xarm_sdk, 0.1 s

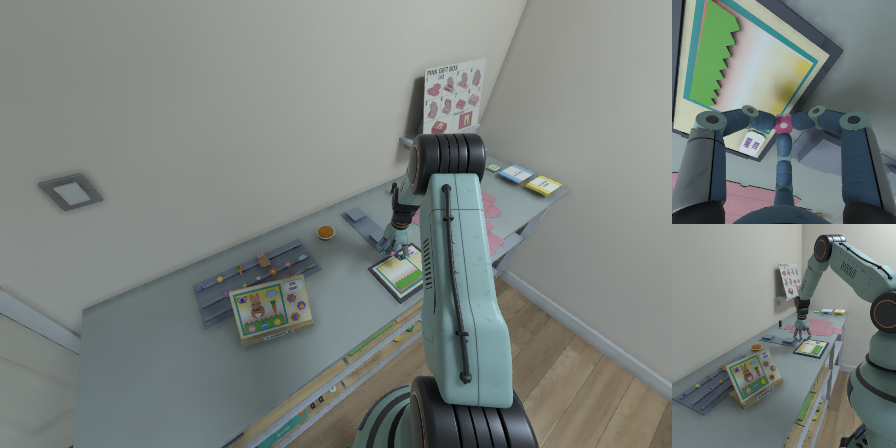R 422 -352 50, 0 0 -100, 100 0 0, 19, tips 0 -18 132, 15 9 133, -14 9 133. Base. Camera 38 164 769, 60 -41 -68, -56 -83 0
arm.set_servo_cartesian([421.6, -351.7, 50.3, -179.8, -0.2, 90.1])
arm.set_gripper_position(114)
arm.move_thumb(0.0, -18.4, 132.0)
arm.move_index(15.2, 9.0, 133.0)
arm.move_middle(-14.3, 8.5, 133.2)
base.move(0.0, 0.0, 0.0)

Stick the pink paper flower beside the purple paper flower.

arm.set_servo_cartesian([388.3, -402.8, 49.3, -179.6, 0.1, 90.1])
arm.set_gripper_position(27)
arm.move_thumb(0.0, -15.8, 131.0)
arm.move_index(11.3, 7.4, 131.1)
arm.move_middle(-9.7, 6.2, 130.6)
